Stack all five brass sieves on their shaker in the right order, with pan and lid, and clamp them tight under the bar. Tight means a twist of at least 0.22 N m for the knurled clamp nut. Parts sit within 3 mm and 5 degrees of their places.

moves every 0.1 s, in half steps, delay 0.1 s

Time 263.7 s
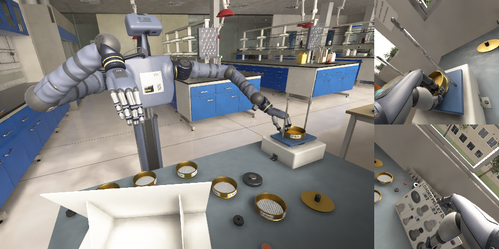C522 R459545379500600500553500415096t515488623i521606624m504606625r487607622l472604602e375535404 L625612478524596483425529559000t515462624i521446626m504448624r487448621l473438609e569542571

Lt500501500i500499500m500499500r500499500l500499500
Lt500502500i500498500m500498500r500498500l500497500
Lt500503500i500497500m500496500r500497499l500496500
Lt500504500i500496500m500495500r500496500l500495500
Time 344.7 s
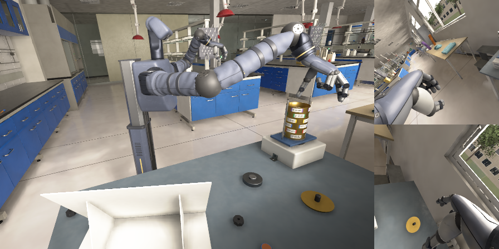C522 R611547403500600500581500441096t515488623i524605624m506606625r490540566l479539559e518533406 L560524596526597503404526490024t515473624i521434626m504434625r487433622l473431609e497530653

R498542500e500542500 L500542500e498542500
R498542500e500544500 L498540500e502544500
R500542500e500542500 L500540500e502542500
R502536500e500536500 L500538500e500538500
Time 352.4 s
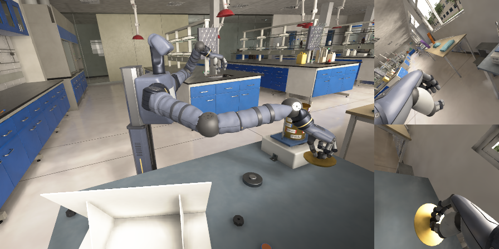C522 R626599408510599496591490459010t515533624i524558625m506559625r490542556l478541551e520566409 L560539596526597503404526490024t515473624i521434626m504434625r487433622l473431609e498546653

R522424571500494500500
R522426571500494500500
R522426571500494500500
R520424571500494500500
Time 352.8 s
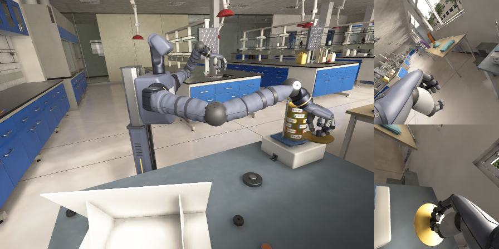C522 R631583424510599497592490463010t515533624i524558625m506559625r490542556l478541551e527558418 L560539596526597503404526490024t515473624i521434626m504434625r487433622l473431609e498546653

R518426573500494500500
R517430577500494500500
R513432582500494500500
R511434584498494500500
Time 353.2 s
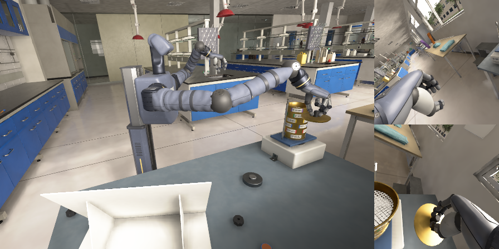C522 R635568440510599497594490468010t515533624i524558625m506559625r490542556l478541551e533549429 L560539596526597503404526490024t515473624i521434626m504434625r487433622l473431609e498546653

R507438586
R505446588500496498500
R503454588e514472562
R503468580500498500500e510480562
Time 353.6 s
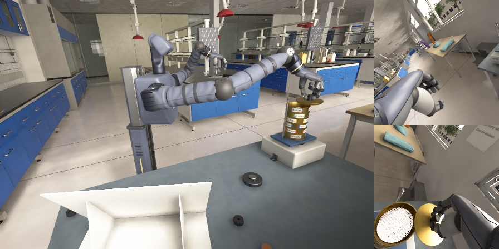C522 R636557459511599497595489470010t515533624i524558625m506559625r490542556l478541551e537541442 L560539596526597503404526490024t515473624i521434626m504434625r487433622l473431609e498546652

R500484568500498500500e510488550
R500502554500498500500
R499520542500498500500
R499536528
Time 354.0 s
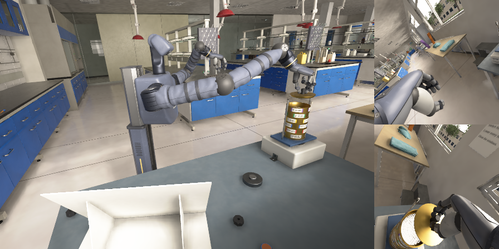C522 R637557472510599497595489472010t515533624i524558625m506559625r490542556l478541551e539540450 L560539596526597502404526490024t515473624i521434626m504434625r487433622l473431609e498546652

R500548514
R500540504
R500522502
Rt502513496m499494498r500501500l500501500
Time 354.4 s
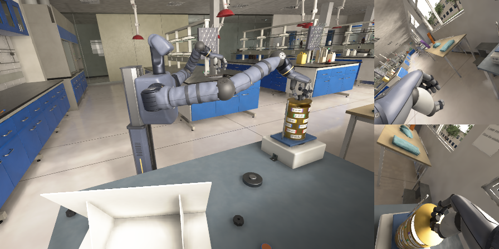C522 R637565473510599497595489472010t515533624i524558625m506559625r490542556l478541551e539545448 L560539596526597502404526490024t515473624i521434626m504434625r487433622l473431609e498546652

hold
R498498500
hold
hold
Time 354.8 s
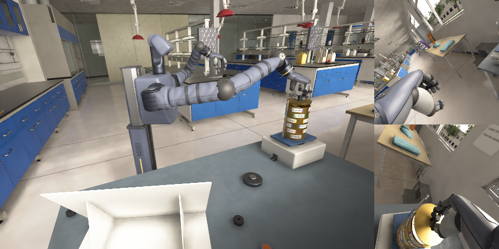C522 R637565474510599497595489472010t516533624i524558625m506558626r490543556l478542551e539545448 L560539596526597502404526490024t515473624i521434626m504434625r487433622l473431609e498546652

R500510500502500504500
R500520500502500506500
R500522502
R500516502
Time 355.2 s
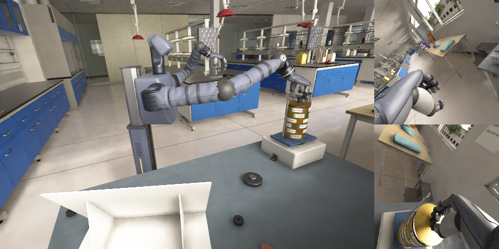C522 R637568474508600498596492472010t516533624i524558625m506558626r490543556l478542551e539546449 L560539596526597502404526490024t515473624i521434626m504434625r487433622l473431609e498546652

R498508500
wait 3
Rt500509497i499496498m500496498
R500500500t500503499i500499499m500499499
Rt500499500i500501500m500501500
R500500500t500498500i500502500m500502500
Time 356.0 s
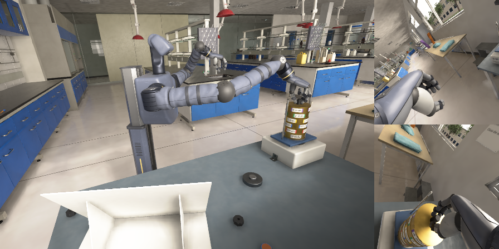C522 R637569474508600498596492472013t516532624i524560625m506560626r490543556l478542551e539547449 L560539596526597502404526490024t515473624i521434626m504434625r487433622l473431609e498546652

Rt500497500i500503500m500503500
Rt500496500i500504500m500504500
Rt500490500i500511500m500511500r500498503l500498503
Rt500490500r500497504l500499503
Rt499491500r500498506l501498506
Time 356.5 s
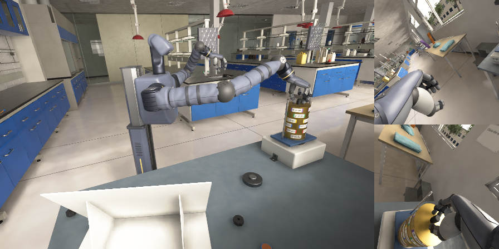C522 R637569474508600498596492472030t516524624i524569625m506569625r490541559l478541553e539547449 L560539596526597502404526490024t515473624i521434626m504434625r487433622l473431609e498546652

Rt499494500m501502500r500500504l501499503
R500496500t499495501r500500503
R500474500r500500502l500500502
R498452496t500501500r500500502
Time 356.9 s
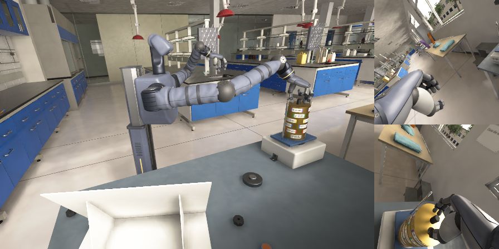C522 R637567474508600498596492472039t515517625i524571625m507571625r490540563l479540556e539546449 L560539596526597502404526490024t515473624i521434626m504434625r487433622l473431609e498546652

R492448486500502500500t500505500r500500502
R485460472500508500500r500500502l500500502
R474474451500514500500t500503500
R466488433500518502500
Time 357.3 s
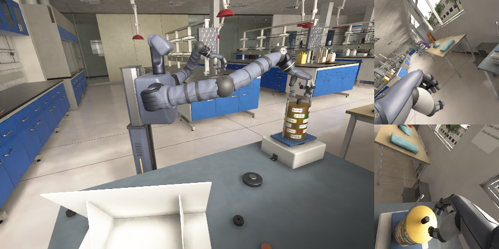C522 R633558468508600498594492467035t515522625i524571625m507571625r490540565l478540559e538541446 L560539596526597502404526490024t515473624i521434626m504434625r487433622l473431609e498546652

R457500415502524502500e484518427
R451506408502526502500l501499500e477524421
R447510404500528502500e471522421
R447510402500528502500
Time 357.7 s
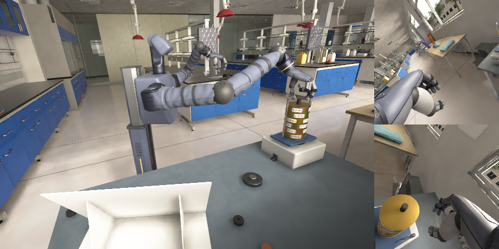C522 R623559449507600497586493450034t515522625i524571625m507571625r490540566l479539559e533546429 L560539596526597502404526490024t515473624i521434626m504434625r487433622l473431609e498546653

R449512402500528502500
R449512404500528502500
R447514404500528502500
R447514404500528502500
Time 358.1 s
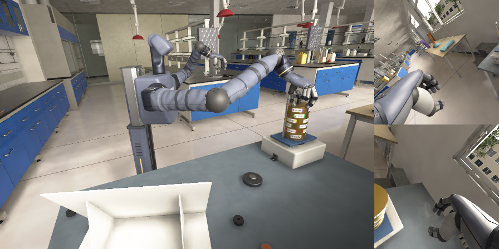C522 R612562428505600496574493433034t515522625i524571625m507571625r490540566l479539559e525549414 L560539596526597502404526490024t515473624i521434626m504434625r487433622l473431609e498546653

R449512402502526502500
R449510404502526502500
R449512404500528502500e454500453
R449512404500528502500
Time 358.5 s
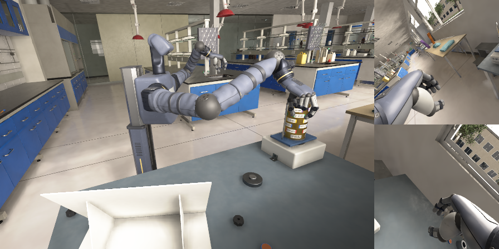C522 R601564408504600496559494419034t515522625i524571625m507571625r490540566l479539559e515550403 L560539596526597502404526490024t515473624i521434626m504434625r487433622l473431609e498546653

R447512404500528502500
R447512404500528502500
R449512404500528502500
R451512406500526500500
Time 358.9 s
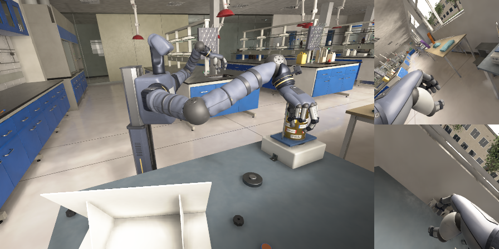C522 R590567387502600496541495409034t515522625i524571625m507571625r490540566l479539559e505551395 L560539596526597502404526490024t515473624i521434626m504434625r487433622l473431609e498546653

R457510419500522500500
R466508439500518500500
R483504469
R496500490
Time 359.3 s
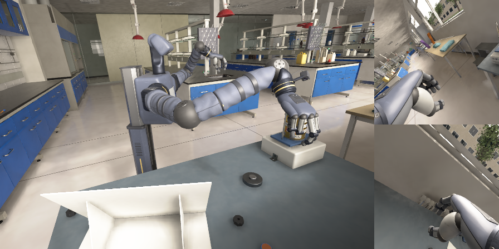C522 R582569373502600496529495404034t515522625i524571625m507571625r490540566l479539559e499552392 L560539595526597502404526490024t515473624i521434626m504434625r487433622l473431609e498546652

hold
hold
hold
hold
B499500501
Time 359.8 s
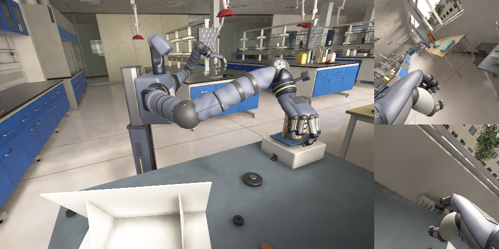C522 R583569373502600496529495404034t515522625i524571625m507571625r490540566l479539559e500552392 L560539596526597502404526490024t515473624i521434626m504434625r487433622l473431609e498546652

B495500505
B489500510
B484500516
B478500521
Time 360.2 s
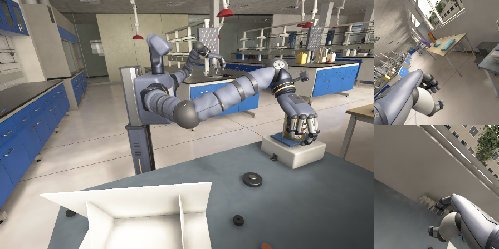C522 R583569377502600496532495405034t515522625i524571625m507571625r490540566l479539559e499552393 L555539599526597503404526487024t515473624i521434626m504434625r487433622l473431609e490546654

B473499526
B467499531
R498498502 L496500502 B462499535
R498498502 B457499538
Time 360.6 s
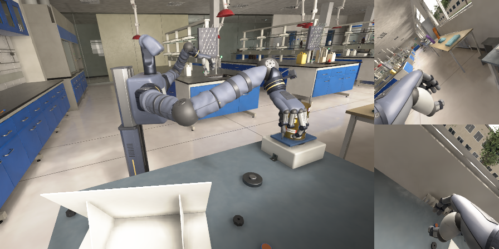C522 R581569391502600496540495408034t515522625i524571625m507571625r490540566l479539559e496552399 L534539609525597505406526479024t515473624i521434626m504434625r487433622l473431609e465546658

B453498544
B449498549
L498498502 B445497552
B441497554
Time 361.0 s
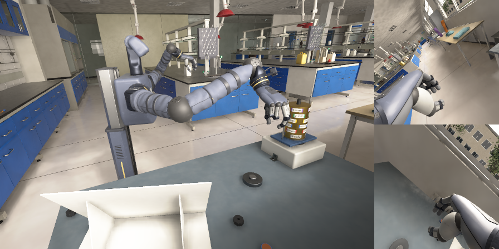C522 R577569413503600496552495415034t515522625i524571625m507571625r490540566l479539559e492552409 L498539622524597509410526465024t515473624i521434626m504434625r487433622l473431609e423546660

B437497557
R498498499 B434496560
B432496564
B430495565
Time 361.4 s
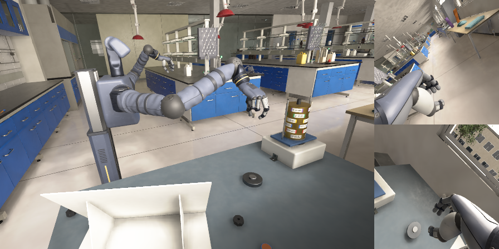C522 R566569439503600497567495426034t515522625i524571625m507571625r490540566l479539559e484552419 L451539630522597513418526450024t515473624i521434626m504434625r487433622l473431609e370546654

B428495566
B427495567
L497498496 B426495567
B425495569
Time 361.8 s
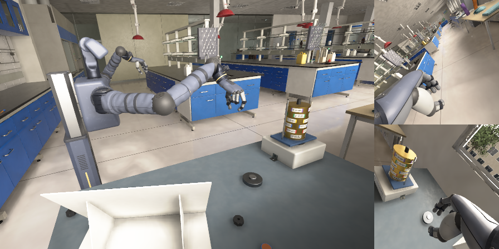C522 R549568465504600497581495441034t515522625i524571625m507571625r490540566l479539559e472552429 L397539628519597517430526434024t515473624i521434626m504434625r487433622l473431609e313546636

B425495569
B425495568
B426495568
B427495567
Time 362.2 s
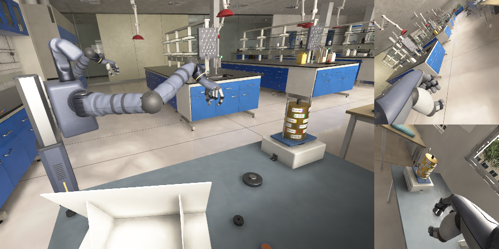C522 R526568487504600498591495459034t515522625i524571625m507571625r490540566l479539559e459552436 L343539616515597521445526421024t515473624i521434626m504434625r487433622l473431609e260546605

B429495565
R502502499 B431495563
B433496561
B436496558
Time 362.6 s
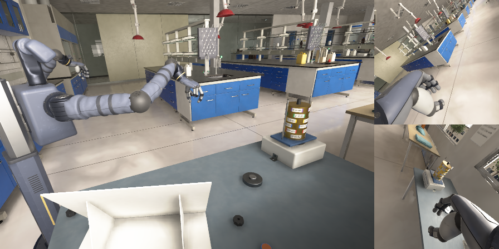C522 R501568504505600499597495478034t515522625i524571625m507571625r490540566l479539559e445552440 L297539594511597524461526412024t515473624i521434626m504434625r487433622l473431609e217546568

B439496555
B443496552
B447497548
R502502499 B451497543
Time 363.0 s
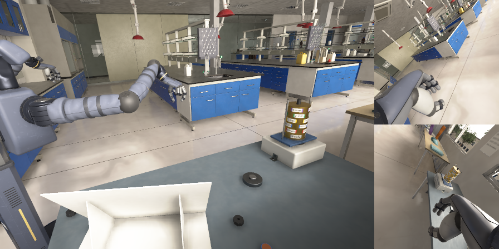C522 R478568514505600500600495494034t515522625i524571625m507571625r490540566l479539559e433552442 L262539569507596525476526406024t515473624i521434626m504434625r487433622l473431609e187546530

B455498539
L504500500 B460498534
B465498530
R502502501 B470499525
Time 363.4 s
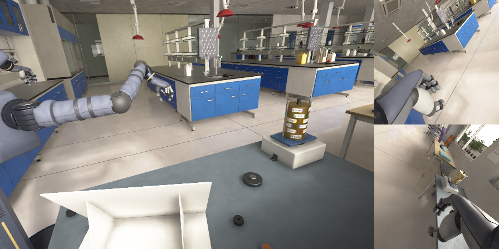C522 R461568518505600501600495506034t515522625i524571625m507571625r490540566l479539559e424552442 L240539548504596526488526404024t515473624i521434626m504434625r487433622l473431609e170546501

B476499518
B481499513
R504502499 L505500503 B487499510
B492499506
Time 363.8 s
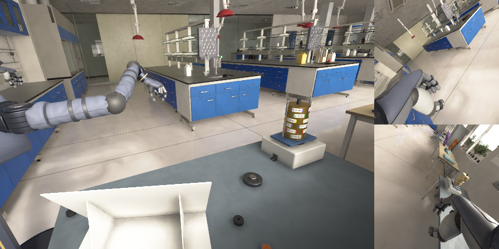C522 R453568518505600501599495511034t515522625i524571625m507571625r490540566l479539559e421552440 L231539537503596526492526404024t515473624i521434626m504434625r487433622l473431609e164546487

B497499501
R501502504 B500499495
B501499486
B500499477
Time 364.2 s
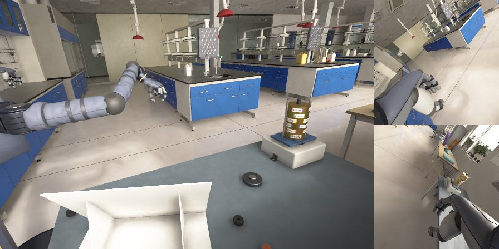C522 R455569514505600501599495509034t515522625i524571625m507571625r490540566l479539559e421552437 L234539538503597526491526404024t515473624i521434626m504434625r487433622l473431609e165546489

R501500498 B500499466
R503498495500502500500 L501498498 B500499456
B500499448
R502502499 L504500501 B500499441
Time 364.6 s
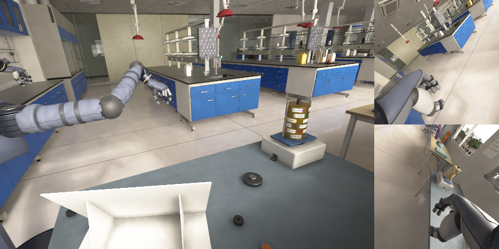C522 R467569492505600500600495496034t515522625i524571625m507571625r490540566l479539559e423552420 L250539543506597525479526406024t515473624i521434626m504434625r487433622l473431609e176546503

B500499433
R500500496 L502500499 B499499428
B499499424
B499499420
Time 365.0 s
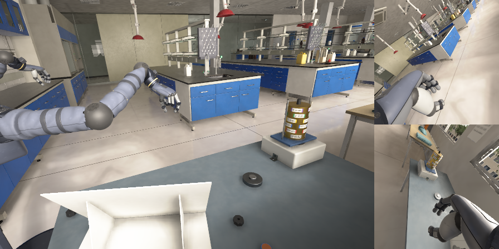C522 R480569451505600499597495475034t515522625i524571625m507571625r490540566l479539559e421552390 L278539547511597523459526412024t515473624i521434626m504434625r487433622l473431609e197546524

B499499418
B499499418
B499499419
B499499421
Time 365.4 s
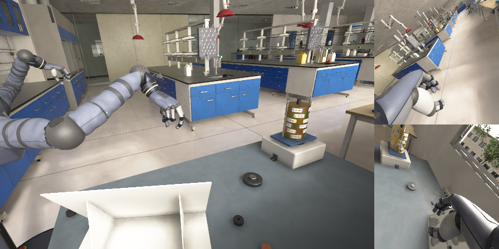C522 R484569403504600498588495452034t515522625i524571625m507571625r490540566l479539559e412552357 L312539545517597520439526425024t515473624i521434626m504434625r487433622l473431609e227546541

B499499424
B499499428
B499499434
B499499441
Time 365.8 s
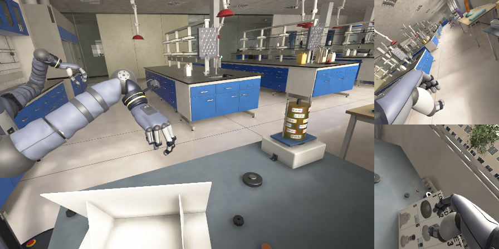C522 R477569360504600497575495434034t515522625i524571625m507571625r490540566l479539559e397552331 L340539536520597516425526440024t515473624i521434626m504434625r487433622l473431609e257546551

R499498502 B499499449
B498499457
R501498503 L497500501 B498499466
L497500503 B499499475
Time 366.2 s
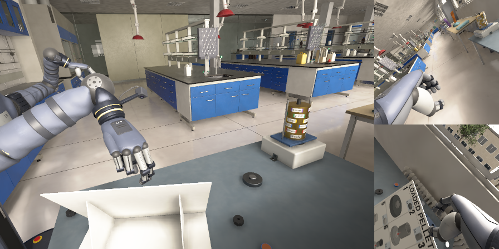C522 R468569335503600497566495425034t515522625i524571625m507571625r490540566l479539559e386552317 L355539527522597513417526450024t515473624i521434626m504434625r487433622l473431609e275546553

R498500504 B500499485
R502500505 L499500504
hold
R499498502
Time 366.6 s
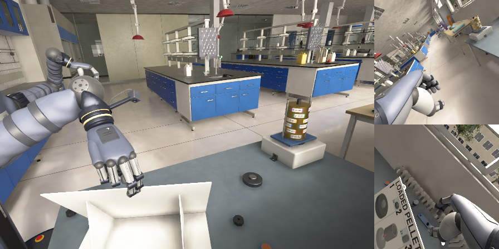C522 R467569330503600496564495423034t515522625i524571625m507571625r490540566l479539559e383552314 L358539525523597513416526452024t515473624i521434626m504434625r487433622l473431609e278546553

L498500499
hold
hold
hold
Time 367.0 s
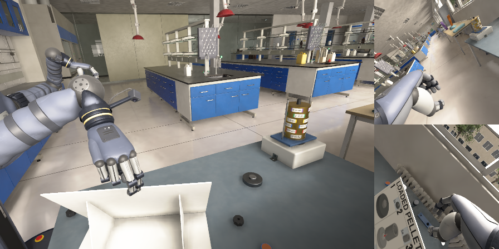C522 R466569330503600496564495423034t515522625i524571625m507571625r490540566l479539559e383552314 L358539525523597513416526452024t515473624i521434626m504434625r487433622l473431609e278546553

hold
R497524481500506500500t500498500i500502501m500502500 B500500500
R496552462500514500500t500491500i500509501m500509500
R495574447500518500500
R495582442500520500500
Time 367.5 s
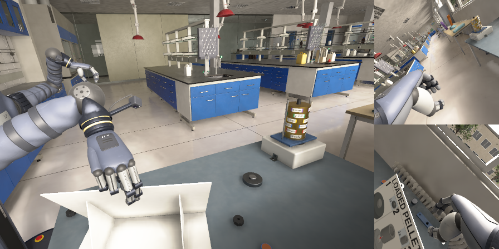C522 R466576325503600496559495419044t515518625i524576626m507576626r490540566l479539559e381555311 L358539526523597513416526452024t515473624i521434626m504434625r487433622l473431609e278546553

R493586441500520500500
R493584441502518501500
R494584439502516501500
R494584439500516500500
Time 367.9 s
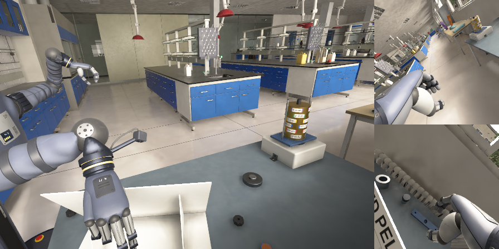C522 R464594313502600497547496412052t515513625i524580626m507580626r490540566l479539559e377561307 L358539526523597513416526452024t515473624i521434626m504434625r487433622l473431609e278546553

R493584437500512500500
R492584439500508500500
R490584442500506500500
R491584451501504498500
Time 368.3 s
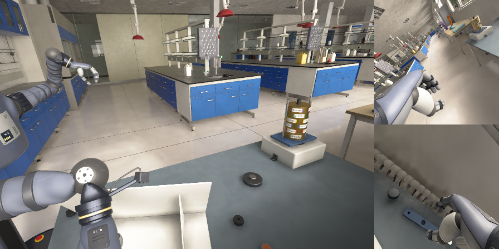C522 R463613299501600497540496408052t515513625i524580626m507580626r490540566l479539559e373565304 L358539525523597513416526452024t515473624i521434626m504434625r487433622l473431609e278546553

R494572467
R497556481
R498532493
R500512500
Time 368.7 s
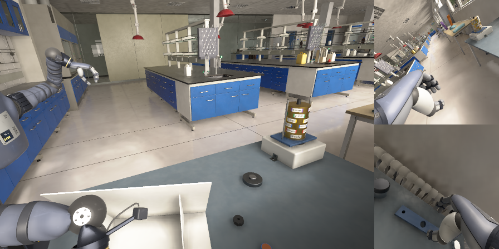C522 R462627293502600497539497408052t515513625i524580626m507580626r490540566l479539559e372568303 L358539525523597513416526452024t515473624i521434626m504434625r487433622l473431609e278546553

hold
hold
R500522504499502502500
R503546508
